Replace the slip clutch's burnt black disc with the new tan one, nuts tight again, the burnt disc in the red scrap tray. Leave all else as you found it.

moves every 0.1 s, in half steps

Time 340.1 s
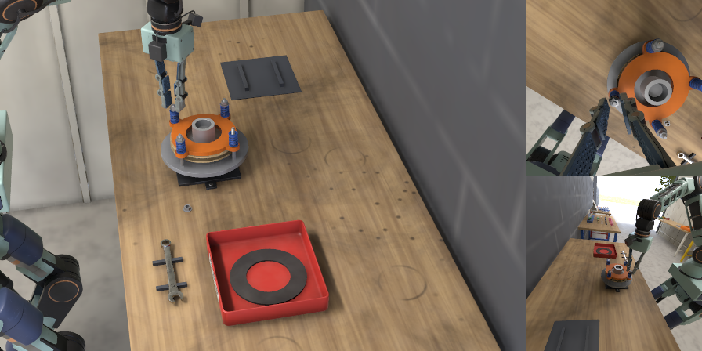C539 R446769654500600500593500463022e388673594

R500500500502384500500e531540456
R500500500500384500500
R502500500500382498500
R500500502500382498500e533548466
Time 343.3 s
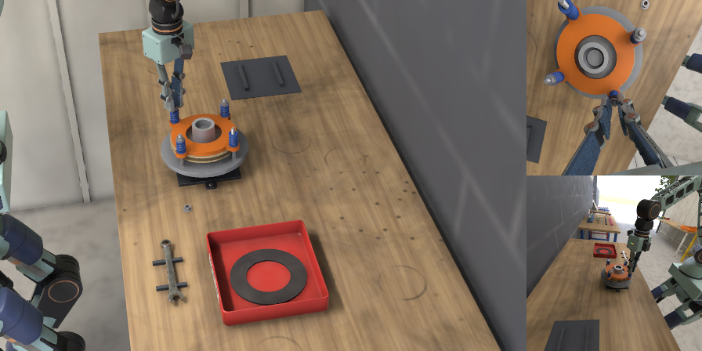C539 R446769654500600501422500437012e378663612

R500502500498616500500
R500502500498616500500
R500502498498616500500e495496515
R500502498500618500500
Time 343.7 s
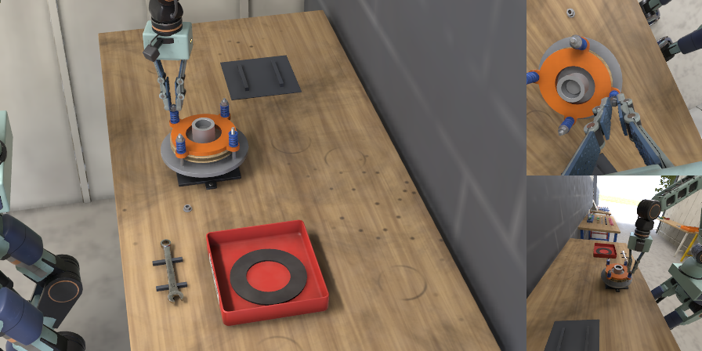C539 R446769654500600500402500520012e376662617

R500502498500610500510
R500502498498568500509
R502502502498522500500
hold
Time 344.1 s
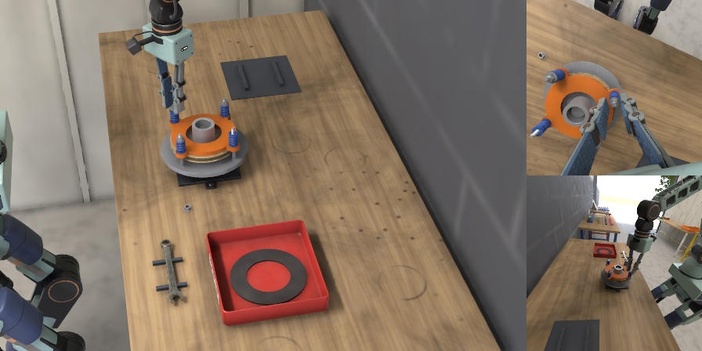C539 R446769654500600500426500567022e376662619

R500500500
hold
hold
hold
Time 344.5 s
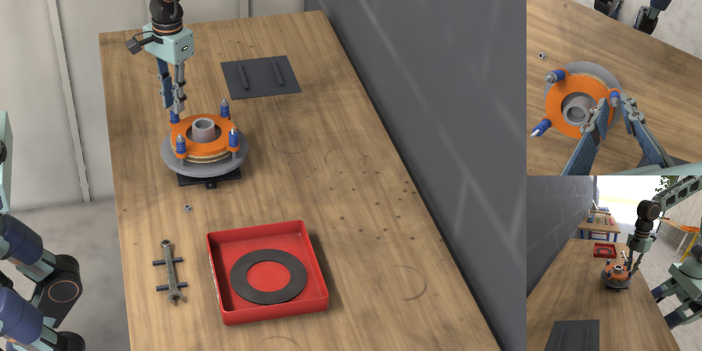C539 R446769654500600500426500567022e376662619

R500500500502450500500
R500500500502400500500
R500500500500384500500e508506478
R500500500500384500500
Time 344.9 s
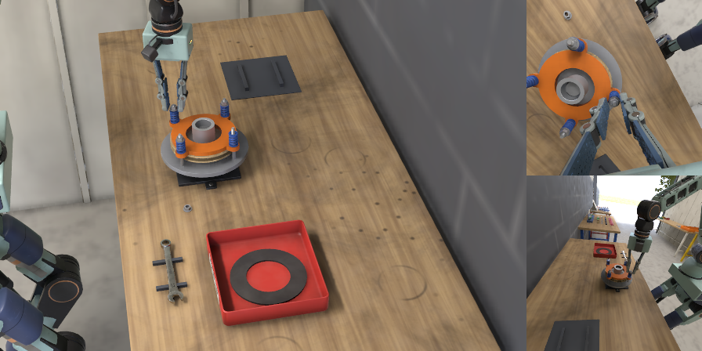C539 R446769654500600500400500503022e376662616

R500500500502384500500
R500498500502384500500
R500500500500384500500e514508473
R500500500500382500500
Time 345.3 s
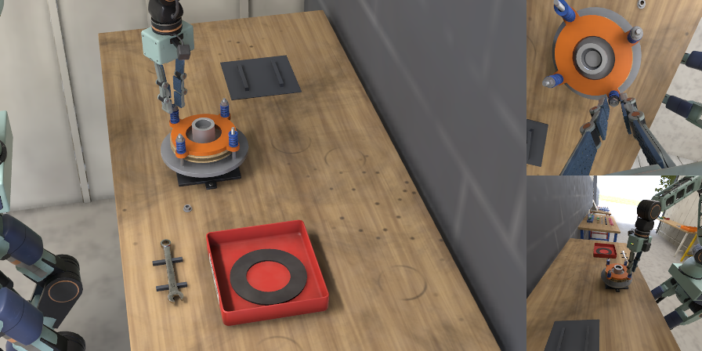C539 R446769654500600500435500424022e378664612

R502500500502384500500
R500500502502382500500e515512469
R500500500500384500500
R500500500500382500500e520516462
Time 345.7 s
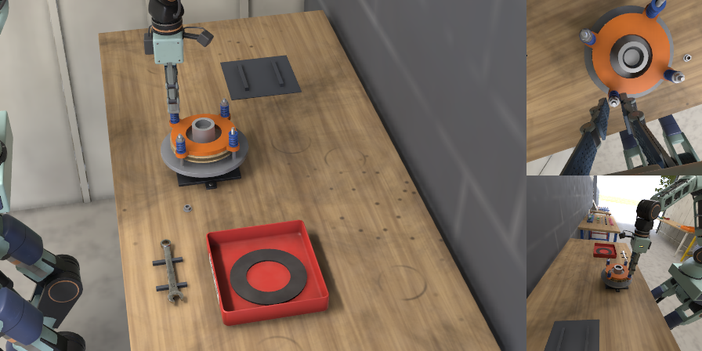C539 R446769654500600500518500402022e382666605

R500500500502382500500
R500500500502382500500e523524457
R500500500500384498500
R500500500500384498500e527530457
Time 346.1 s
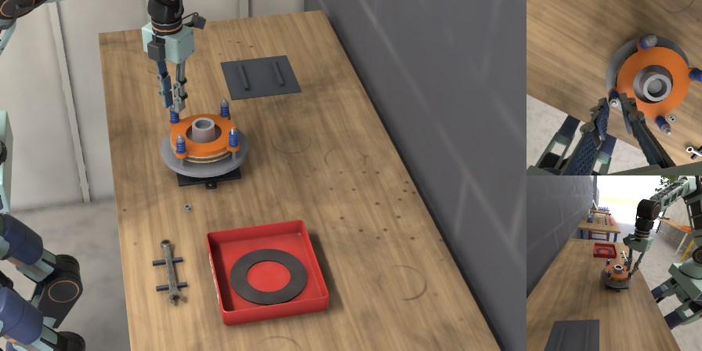C539 R446769654500600500588500453022e386671596

R500500502500384500500
R500500500500384500500
R498500502502382500500e531544458
R500500500502384500500
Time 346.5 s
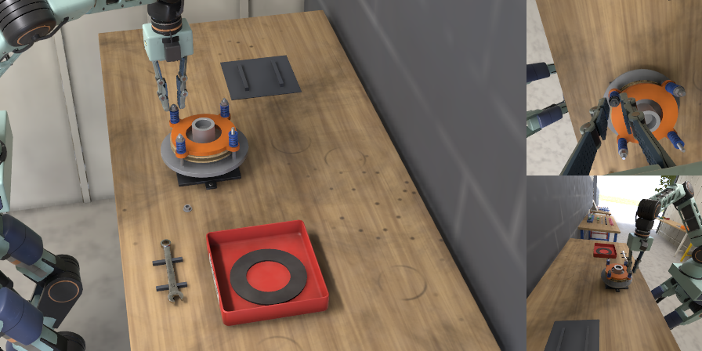C539 R446769654500600500592500539022e393679587

R502500498500384498500e532548464
R500500500500382498500
R498502500500384500500
R500502500500392500500e528548477
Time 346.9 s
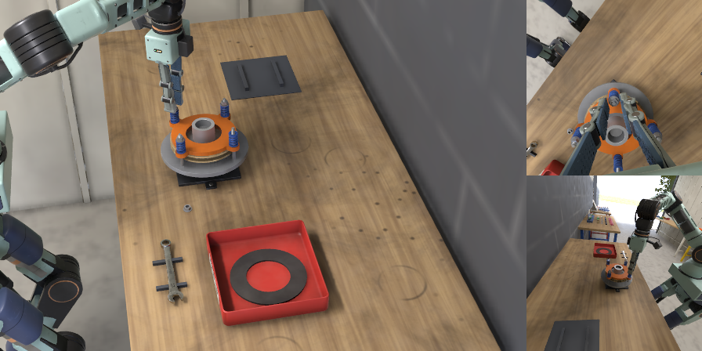C539 R446769654500600500528500596022e400690580

R500500502500432500500
R500500500500476500487
hold
hold
hold
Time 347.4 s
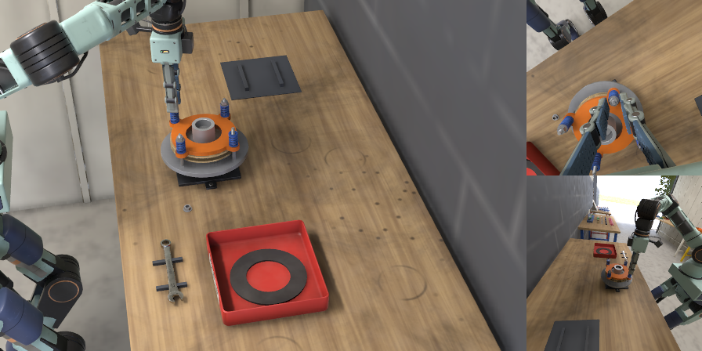C539 R446769654500600500508500600022e402694578

hold
hold
hold
hold
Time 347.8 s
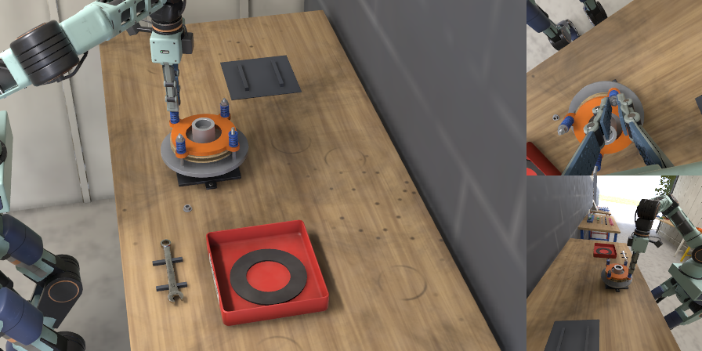C539 R446769654500600500509500600013e402694578

R500500502500508500500
R500500502500550500495
R500500502500594500504
R500500502500614500500e472454523
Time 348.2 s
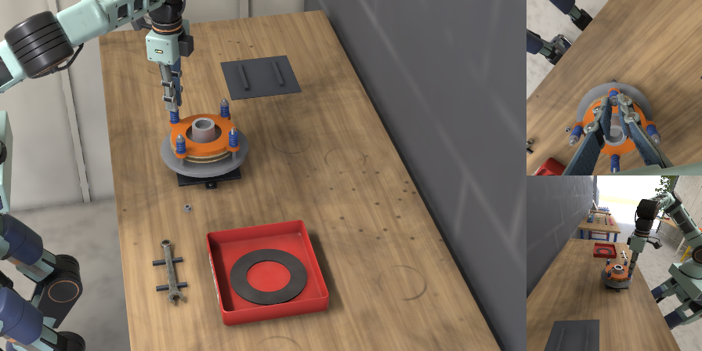C539 R446769654500600500544500590012e399689580

R500500502500616502500
R500500502500618502500
R500500502498618500500e468454538
R500500502498618500500
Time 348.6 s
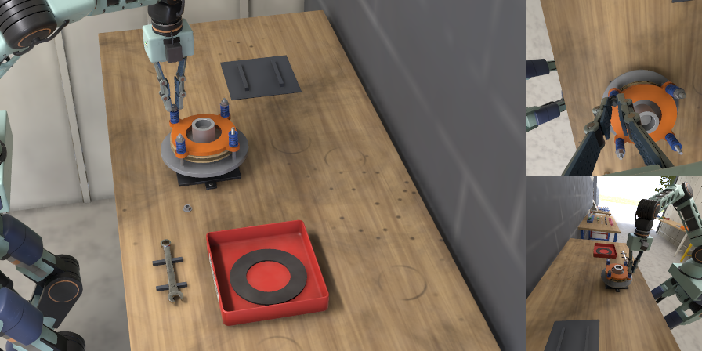C539 R446769654500600500597500523012e393679587

R500502502498618500500
R500502502498616500500e473464543
R500502500500616500500
R500502500500618502500
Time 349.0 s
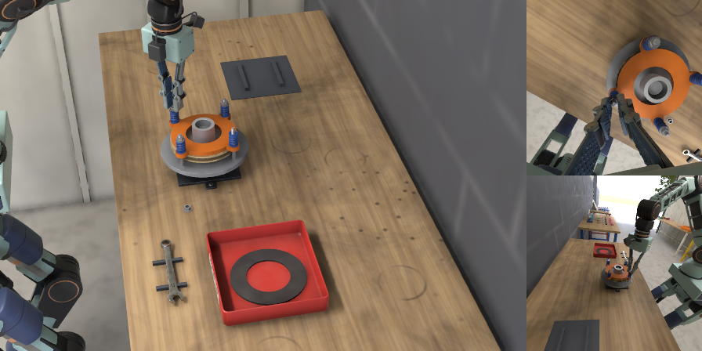C539 R446769654500600500579500438013e386671597

R500502500498618502500e479476540
R500502500498616500500
R500502500498616500500
R500502500498616500500e483488531
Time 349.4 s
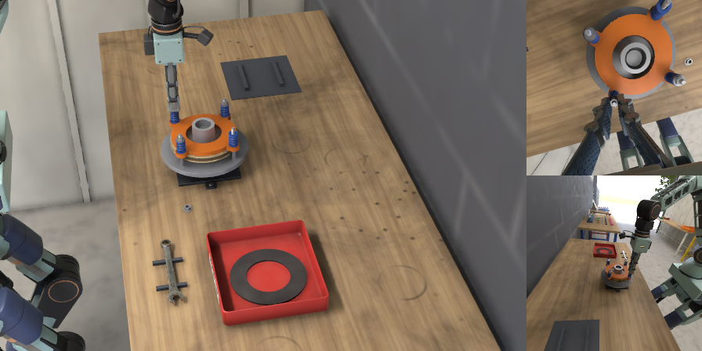C539 R446769654500600500501500400012e381666606

R500502500498618500500
R500502500500616500500
R500502500498618500500
R500502498498618500500e494494521
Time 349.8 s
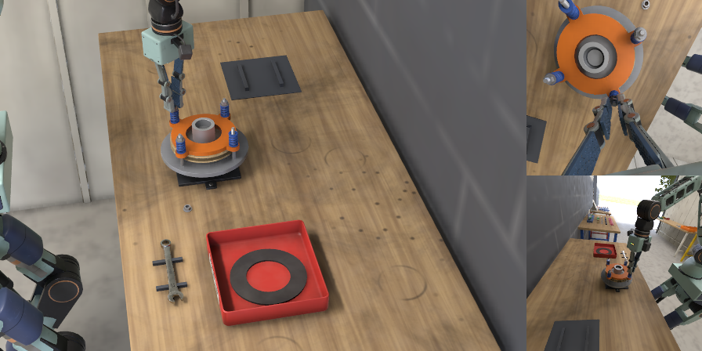C539 R446769654500600500423500437012e378663613

R500502498498616500500
R500502498500616500500
R500502498500618500500
R500502498498618500500
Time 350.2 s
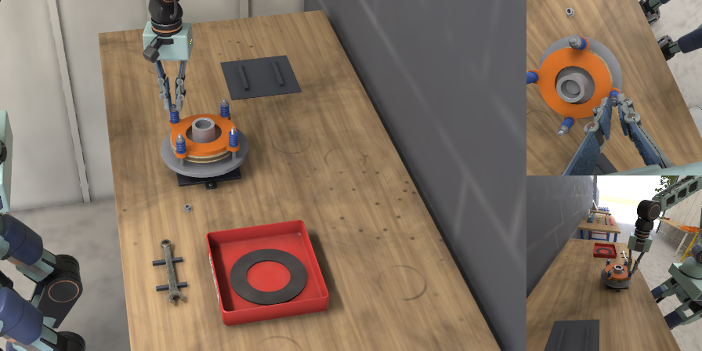C539 R446769654500600501402500521012e376662617

R500502498498608502510e500500512
R500502498498568502509
R500502498500524500500
hold
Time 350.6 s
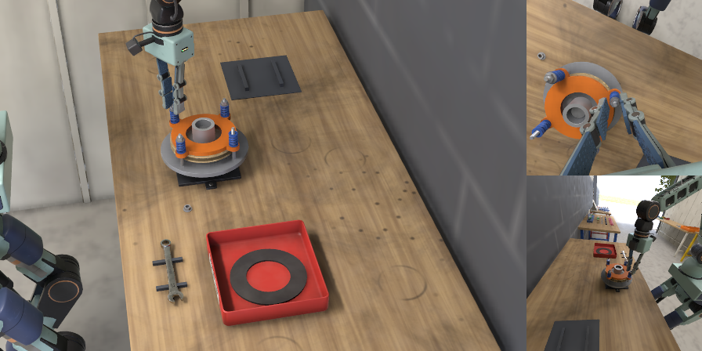C539 R446770654500600501426499567022e375662619

hold
hold
R502500502500450500500
R500500502500400500500
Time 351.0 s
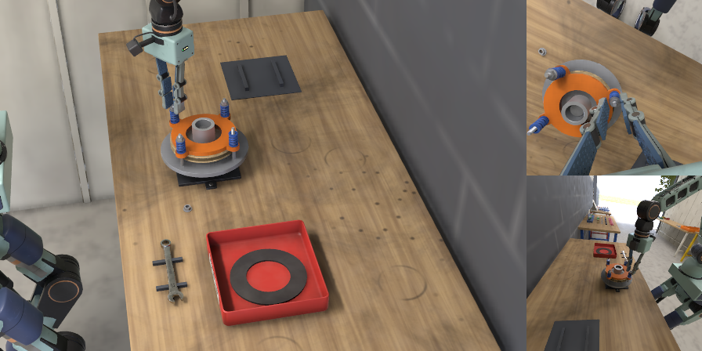C539 R446769654500600500416500555022e376662618

R500500500500384500500
R500500498500384500500e508504478
R500500500502382500500
R500500500502382500500
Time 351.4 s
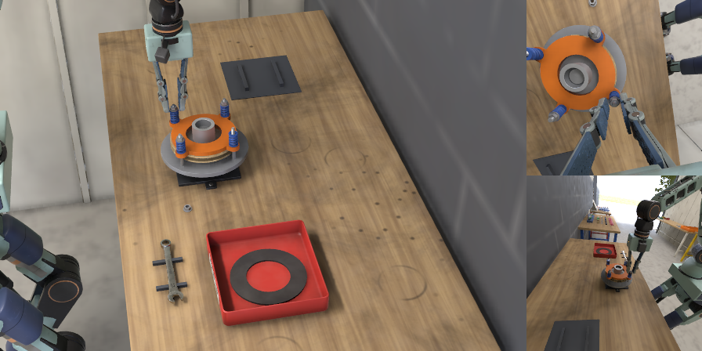C539 R446769654500600500405500470022e378663614

R500500500502382500500e510508474
R500500500500384500500
R502500500500384498500e513510471
R500500502502382500500
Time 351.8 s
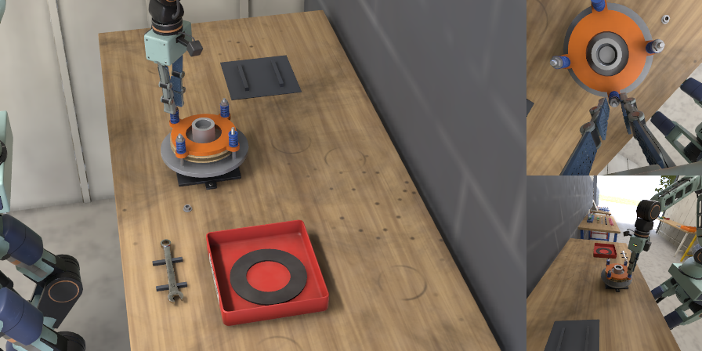C539 R446769654500600500463500407022e380665609

R500500500502382500500
R500500500500384500500e518516464
R498500500500382500500
R500500500502384500500e523524457
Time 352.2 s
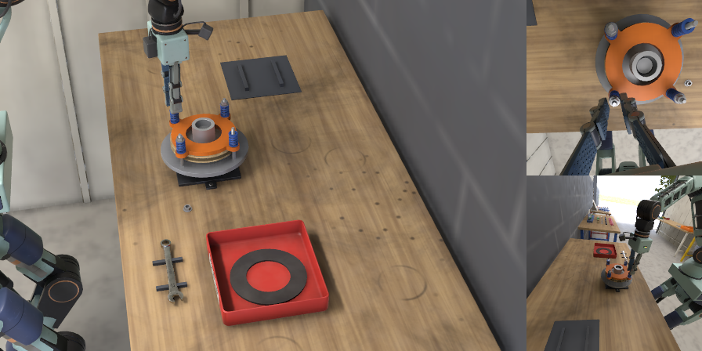C539 R446769654500600500550500413022e384668601

R500500500502384498500
R500500500500382498500e527530457
R500500502500382500500
R502500500500384500500
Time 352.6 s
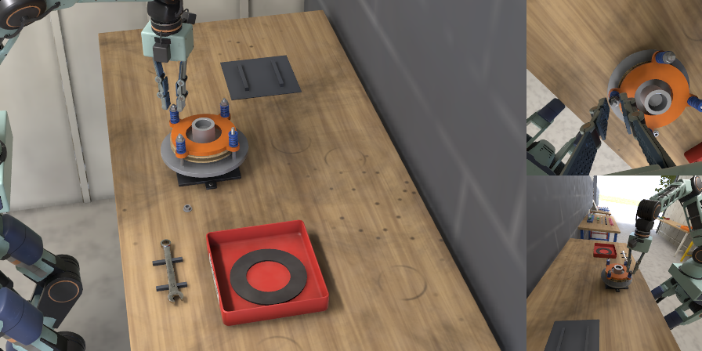C539 R446769654500600500599500485022e390675591

R500500500500386500500e531542460
R498500500500384498500
R500502500502384498500
R500500500500382500500e533550466
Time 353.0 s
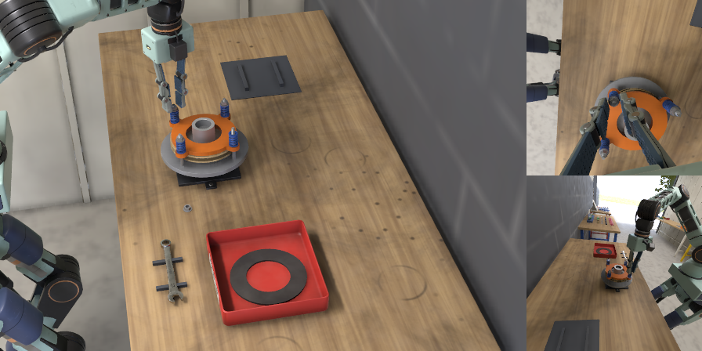C539 R446769654500600500574499568022e396684583

R500500500500384500500
R500502502500392500500
R498500500500432500500
R500500500500478500487
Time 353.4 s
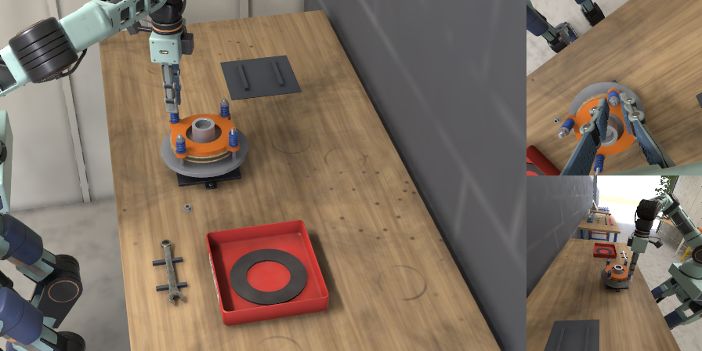C539 R446769654500600500510500600022e402693579

hold
R500500500500500500500
hold
R500500502500508500500e500502498
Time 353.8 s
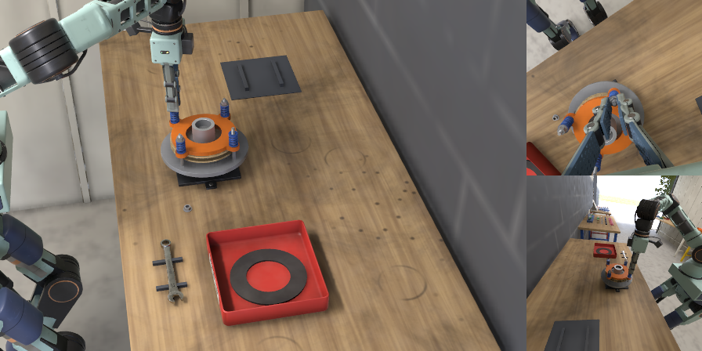C539 R446769654500600500508500600013e402693579

R500500502500550500495e491484506
R500500502500594500504
R500500502500614500500
R500500502500618500500e469452530
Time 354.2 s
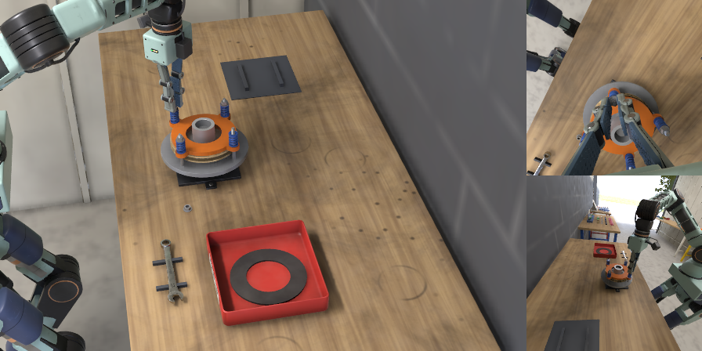C539 R446769654500600500562500578012e398686582

R500500502498618502500
R500500502498618502500
R500500502498618500500e469458540
R500502502500616500500
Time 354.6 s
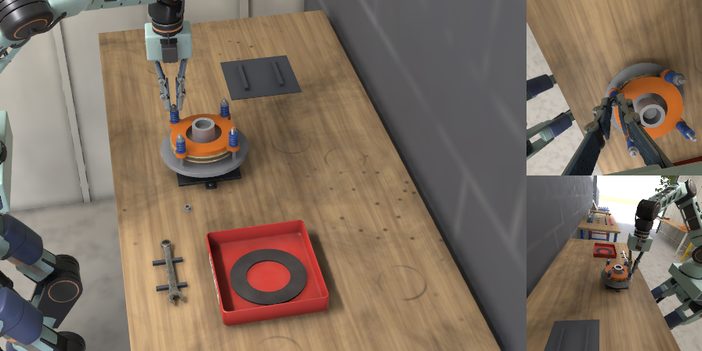C539 R446770654500600500600500501013e391676590

R500502502500618500500
R500502500498618500500e473466543
R500502500498616500500
R500502500500616500500
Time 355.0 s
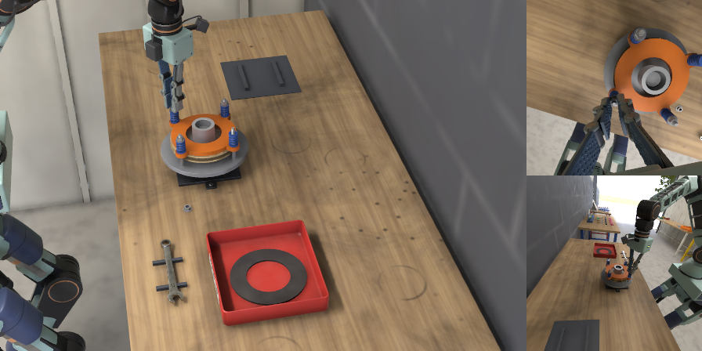C539 R446770654500600500563500422013e385669599

R500502500498618500500e478480538
R500502500498616502500
R500502500498618502500
R500502500498618500500
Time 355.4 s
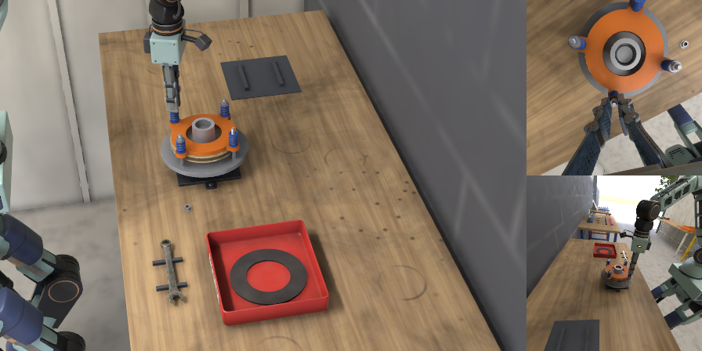C539 R446769654499600500479500402012e381665608

R500502500498616500500e486490527
R500502500498618500500
R500502498498618500500
R500502498498618500500e491494520
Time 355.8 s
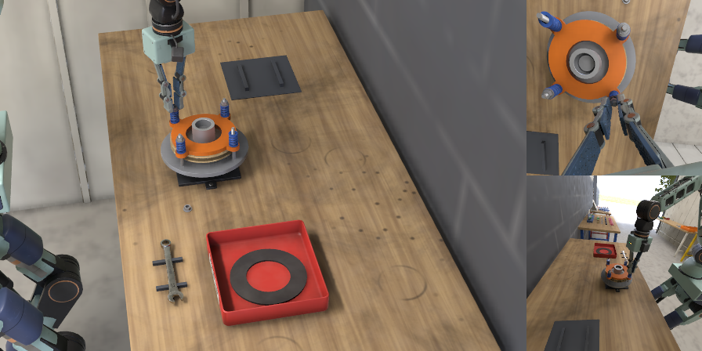C539 R446769654500600500411500455012e378663614

R500502498498616500500
R500502498498616500500
R500502498498616500500
R500502498498610500510e496498513
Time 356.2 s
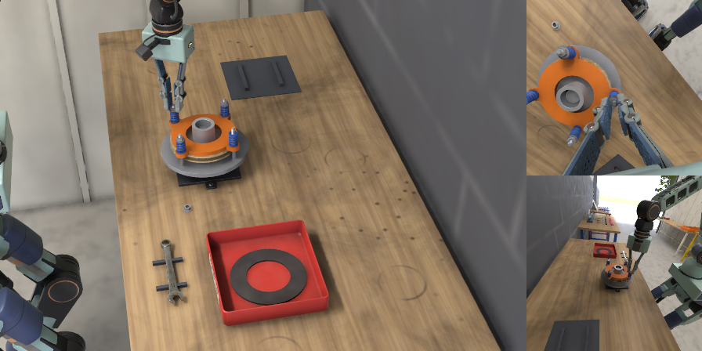C539 R446769654500600500409500541012e376662618

R500502498498568500509
R500502498500522500500
R500500502
R500500502500492500500
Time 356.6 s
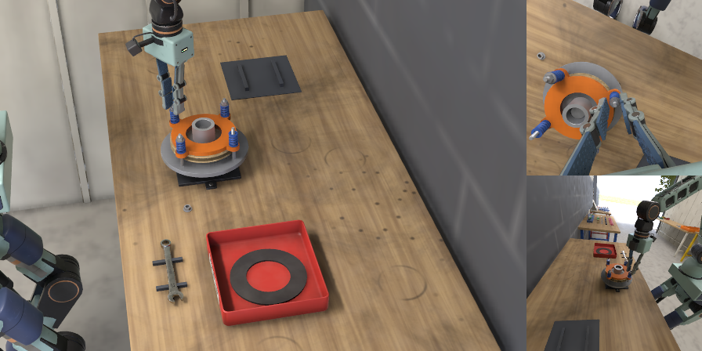C539 R446770654500600500426500567022e376662619

R500500502500452500500
R500500500500410500500
R500500500502390498500
R502500500502386500500e508504478
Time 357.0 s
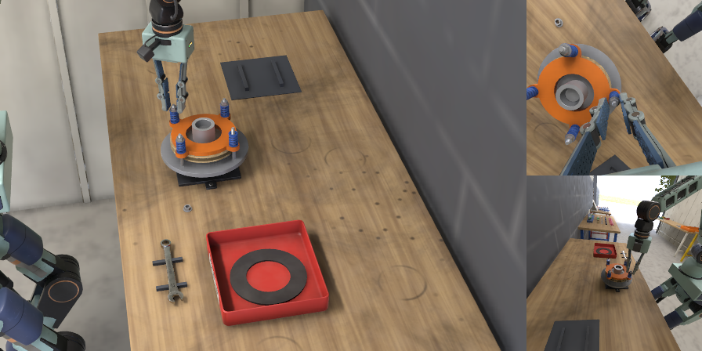C539 R446770654500600500401500516022e376662617

R500500500500388500500
R502500500500388500500
R498500500502386500500e510506474
R500500500502388500500
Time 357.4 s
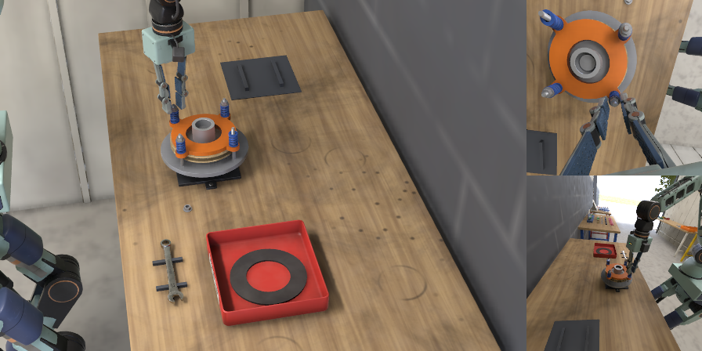C539 R446770654500600500424500435022e379663612

R500500498500388500500
R500498502500388498500e513512471
R500500502502388500500
R500500498502388500500
